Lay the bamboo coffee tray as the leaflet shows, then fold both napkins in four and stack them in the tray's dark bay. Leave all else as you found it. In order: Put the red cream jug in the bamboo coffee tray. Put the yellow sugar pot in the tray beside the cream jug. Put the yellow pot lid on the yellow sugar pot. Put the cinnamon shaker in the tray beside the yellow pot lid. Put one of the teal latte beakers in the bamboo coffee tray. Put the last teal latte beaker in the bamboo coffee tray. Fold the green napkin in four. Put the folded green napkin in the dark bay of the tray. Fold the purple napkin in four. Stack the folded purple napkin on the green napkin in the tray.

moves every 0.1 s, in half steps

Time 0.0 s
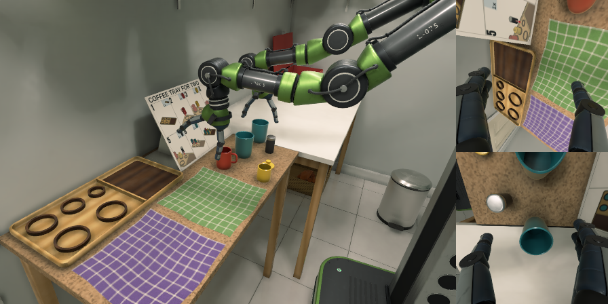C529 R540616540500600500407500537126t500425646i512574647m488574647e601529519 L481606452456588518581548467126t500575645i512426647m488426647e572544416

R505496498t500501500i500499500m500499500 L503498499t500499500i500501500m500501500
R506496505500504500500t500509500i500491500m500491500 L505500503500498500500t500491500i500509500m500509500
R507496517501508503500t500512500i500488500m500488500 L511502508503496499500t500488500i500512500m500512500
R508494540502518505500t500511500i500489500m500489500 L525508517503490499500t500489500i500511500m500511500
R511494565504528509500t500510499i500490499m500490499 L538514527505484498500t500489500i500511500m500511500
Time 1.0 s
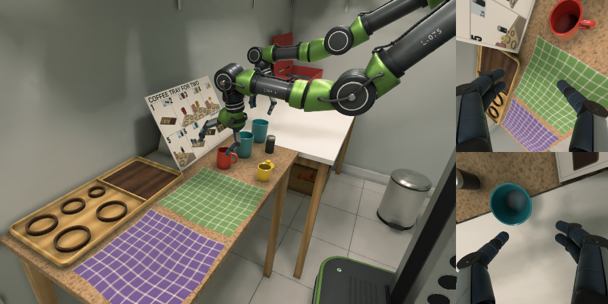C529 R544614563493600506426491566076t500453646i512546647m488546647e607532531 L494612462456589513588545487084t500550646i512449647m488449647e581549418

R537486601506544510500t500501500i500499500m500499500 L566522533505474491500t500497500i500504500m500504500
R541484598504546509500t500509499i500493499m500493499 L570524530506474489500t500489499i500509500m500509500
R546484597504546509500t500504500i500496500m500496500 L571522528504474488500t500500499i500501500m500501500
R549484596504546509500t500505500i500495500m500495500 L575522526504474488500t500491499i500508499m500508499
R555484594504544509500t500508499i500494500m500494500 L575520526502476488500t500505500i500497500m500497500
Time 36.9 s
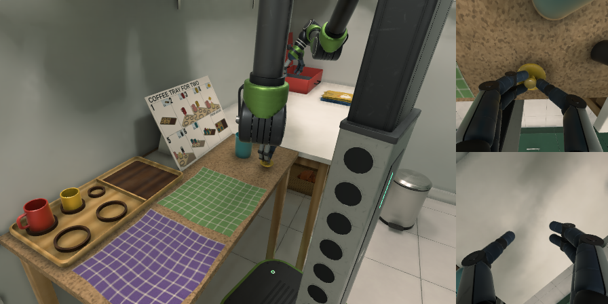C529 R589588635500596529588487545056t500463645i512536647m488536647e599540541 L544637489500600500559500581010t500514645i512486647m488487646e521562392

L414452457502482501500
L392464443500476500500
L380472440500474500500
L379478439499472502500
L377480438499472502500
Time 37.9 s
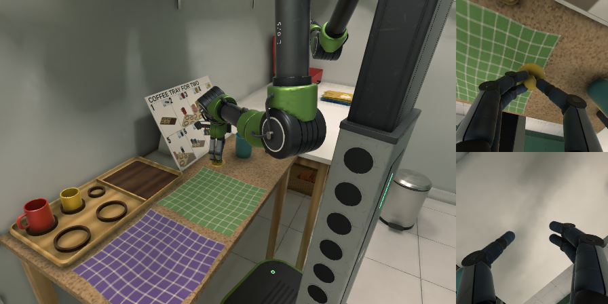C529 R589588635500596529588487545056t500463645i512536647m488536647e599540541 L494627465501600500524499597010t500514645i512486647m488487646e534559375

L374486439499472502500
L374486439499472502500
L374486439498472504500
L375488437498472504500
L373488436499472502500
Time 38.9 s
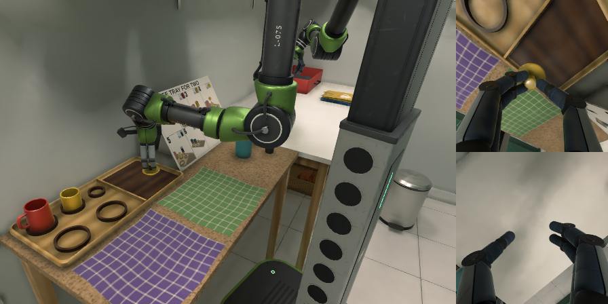C529 R589588635500596529588486545056t500463645i512536647m488536647e599540541 L443622442501600500485500599010t500514645i512486647m488487646e526562394

L375490437499472502500
L375492437499472502500
L375492437499472502500
L375492437499472502500
L375494437499472502500
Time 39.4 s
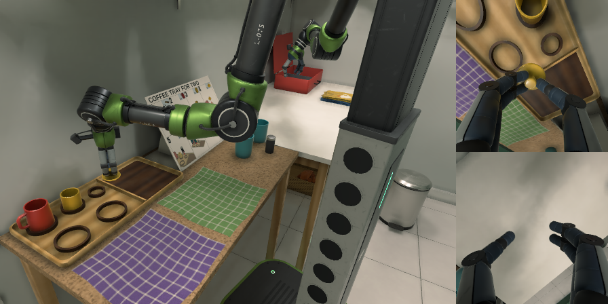C529 R589588635500596529588486545056t500463645i512536647m488536647e599540541 L416620429500600500464500593010t500514645i512486647m488487646e507561398

L376498435500472500500
L380502437499474502500
L397508446499476502500
L419514457499482502500
L450510474499488502500
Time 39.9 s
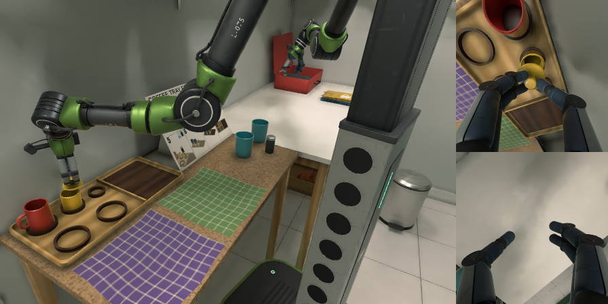C529 R589588635500596529588486545056t500463645i512536647m488536647e599540541 L391622417501600500448500585010t500514645i512486647m488487646e486555398

L478504486
L496500495
hold
hold
hold
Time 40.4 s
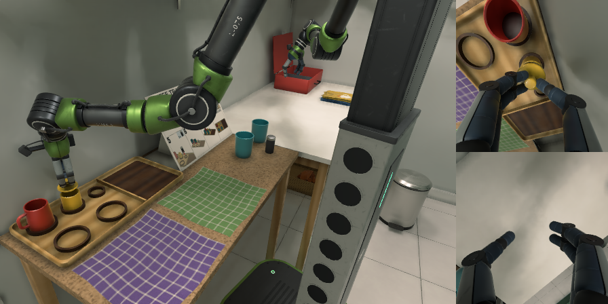C529 R589588635500596529588486545056t500463645i512536647m488536647e599540541 L388622416500600500446500584010t500514645i512486647m488487646e484554397

L500512500
L500524500
L503532499
L503530499
hold
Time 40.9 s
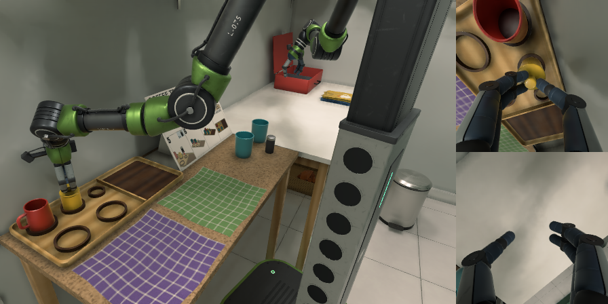C529 R589588635500596529588486545056t500463645i512536647m488536647e599540541 L389628416500600500446500584010t500514645i512486647m488487646e483554398

L501508498
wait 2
Lt500494498i500506498m500505498
Lt500498499i500502499m500502499
Lt500501500i500499500m500499500
Lt500502500i500498500m500498500
Lt500503500i500497500m500496500
Lt500504500i500496500m500495500
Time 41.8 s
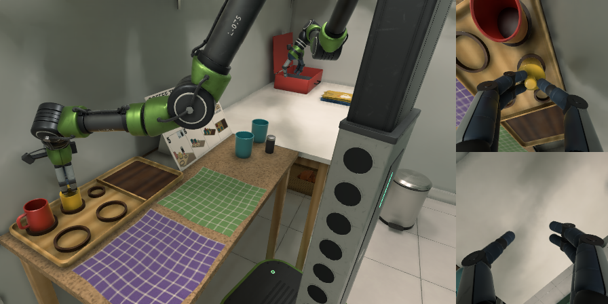C529 R589588635500596529588486545056t500463645i512536647m488536647e599540541 L389628416500600500446500584016t500517645i512484647m488484646e483554398

Lt500508500i500492500m500492500
Lt500506500
Li500496500
hold
L501494498
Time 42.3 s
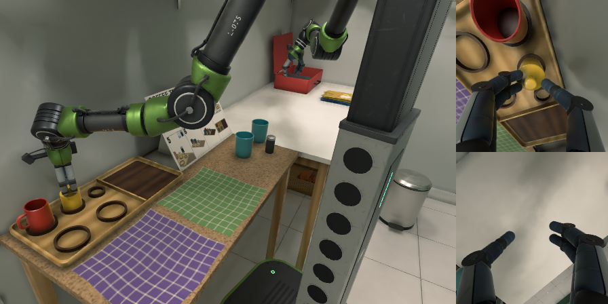C529 R589588635500596529588486545056t500463645i512536647m488536647e599540541 L389628416500600500446500584029t500524645i512477647m488477646e483554398

L504472500
L511450506500502500500
L539442525500508500500
L572448544500516500500t500505500i500495500m500496500
L596462562499522502500t500513500i500487500m500488500
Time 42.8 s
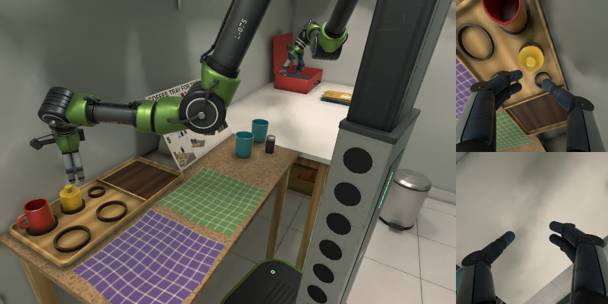C529 R589588635500596529588486545056t500463645i512536647m488536647e599540541 L396619421499600500451500587034t500526645i512475647m488475646e489557398

L610474569499524502500t500513500i500487500m500487500
L615484574499524502500
L615490574499524502500
L615494574499524502500
L615496574500524500500t500501500
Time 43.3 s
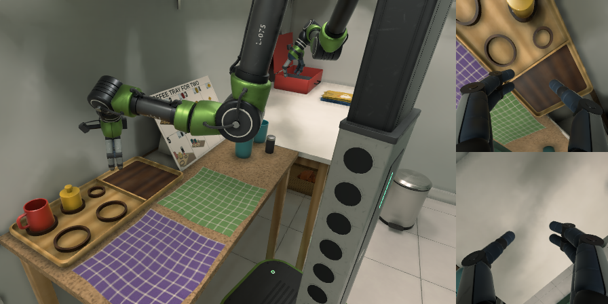C529 R589588635500596529588486545056t500463645i512536647m488536647e599540541 L420616437497600498467500594056t500537645i512464647m488464646e510562399

L615496574500524500500
L615496574502526501500
L616498572501526503500
L616498572501526503500
L616498572502524501500
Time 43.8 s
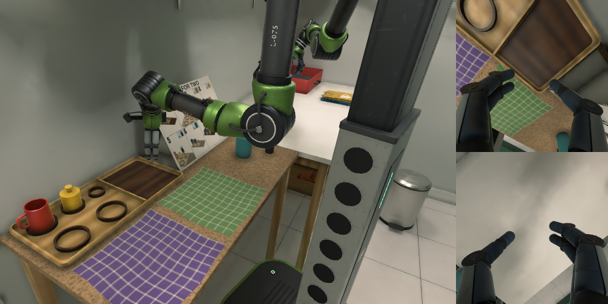C529 R589588635500596529588486545056t500463645i512536647m488536647e599540541 L445615453494600498485501599057t500538645i512464647m488464646e525562394

L615498574502524501500
L615500574502524501500
L615500574502524501500
L613500573502524501500
L615500574502526501500
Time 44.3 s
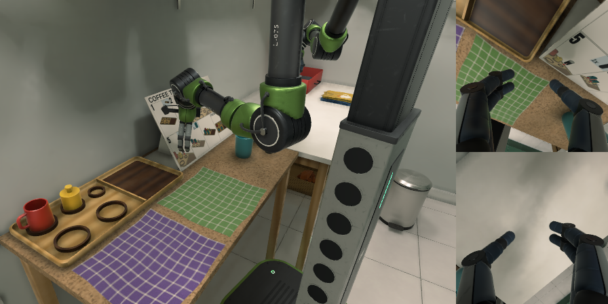C529 R589588635500596529588486545056t500463645i512536647m488536647e599540541 L470615469493600499503501600057t500538645i512464647m488464646e530561387

L615500574502526501500
L615500574502526501500
L615500574502524501500
L615502574502524501500
L614502576502524501500
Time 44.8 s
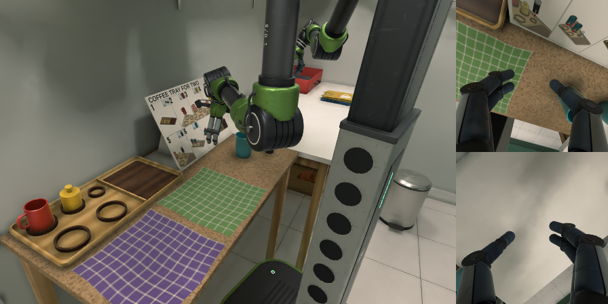C529 R589588635500596529588486545056t500463645i512536647m488536647e599540541 L495615485490600501522501598057t500538645i512464647m488464646e526562385

L616502576502524501500
L616502576502524501500
L617502575502526501500
L615502574502526501500
L615502574504526502500
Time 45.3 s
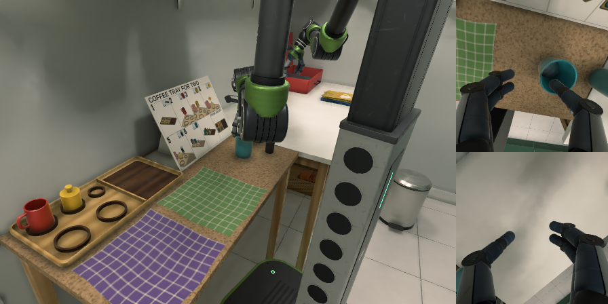C529 R589588635500596529588486545056t500463645i512536647m488536647e599540541 L520616502489599503540501592057t500538645i512464647m488464646e522562395

L614502576504524500500
L615504574503524499500
L615508574503524499500
L611512572502524501500
L596514562502522501500
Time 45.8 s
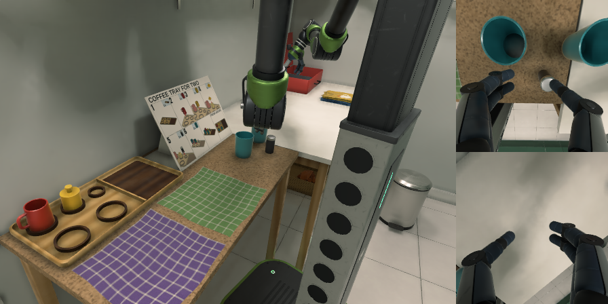C529 R589588635500596529588486545056t500463645i512536647m488536647e599540541 L544618518488599507555501583057t500538645i512464647m488464646e524561412

L576516549502516501500
L546512529503510499500
L523506512
hold
L502498496
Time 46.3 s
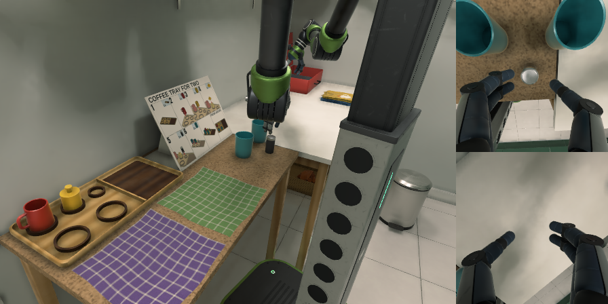C529 R589588635500596529588486545056t500463645i512536647m488536647e599540540 L552620523489599508560500580057t500538645i512464647m488464646e528559420

hold
hold
hold
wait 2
L500498496
hold
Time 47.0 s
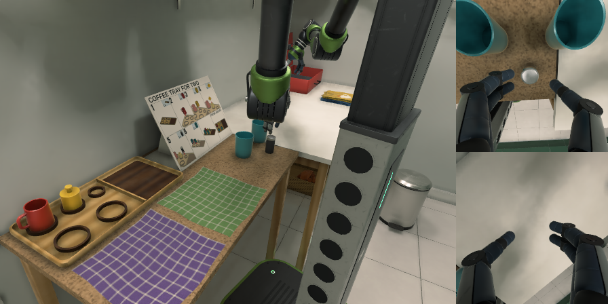C529 R589588635500596529588486545056t500463645i512536647m488536647e599540541 L552620523489599508560500580057t500538645i512464647m488464646e527559420

hold
hold
L500518496
L500538496
L498554495
L498560495
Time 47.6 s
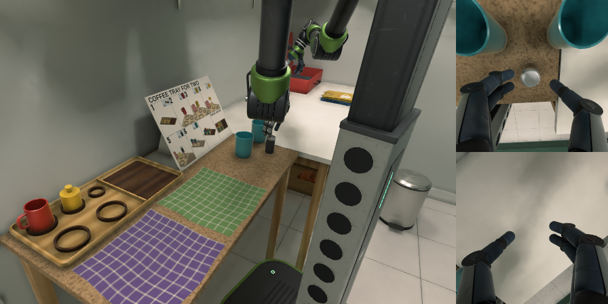C529 R589588635500596529588486545056t500463645i512536647m488536647e599540541 L552625522489599508560500580057t500538645i512464647m488464646e528559420

L498558495
L500550496
L502532496
hold
hold
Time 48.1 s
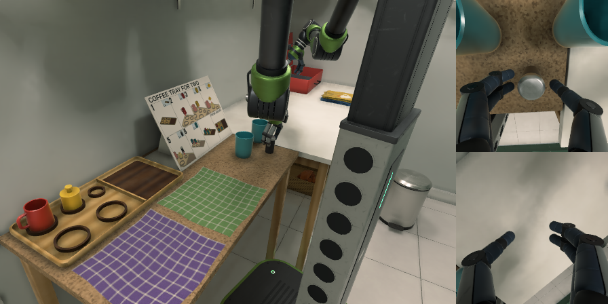C529 R589588635500596529588486545056t500463645i512536647m488536647e599540541 L552635522489599508560500580057t500538645i512464647m488464646e528559421

Lt500496500i500504500m500504500
Lt500488500i500512500m500512500
Lt500488500i500512500
Lt500488500i500512500m500512500
Lt500488500i500512500m500512500
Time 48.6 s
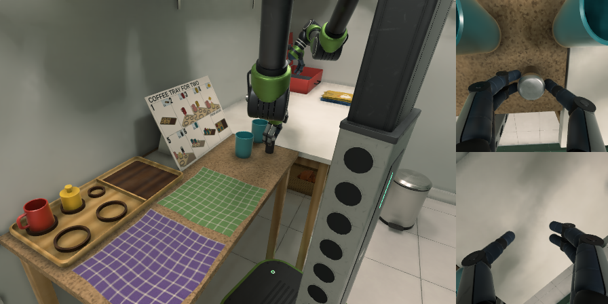C529 R589588635500596529588486545056t500463645i512536647m488536647e599540541 L552635522489599508560500580036t500527645i512474647m488473646e528559421

Lt500498499i500502499m500501499
L499500497t500495498i500505498m500503499
Lt500491496i500508497m500506498
L499494497t500490496i500508497m500507498
L498472495t500489497i500510497m500508498
